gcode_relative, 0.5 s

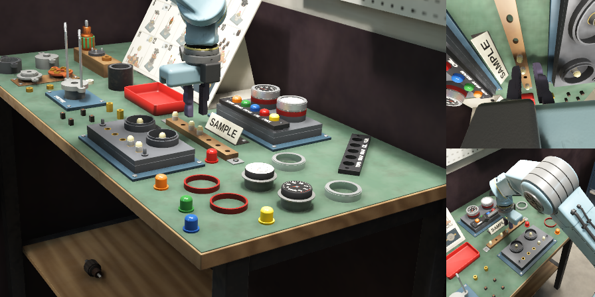R 615 -25 66, 0 -1 -100, -100 1 0, 19. Camera -80 -1145 496, 52 78 -36, 84 -55 3

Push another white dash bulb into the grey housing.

G91 G1 X9.3 Y2.7 Z-9.0 A0.2 B0.2 C0.1 S19.0
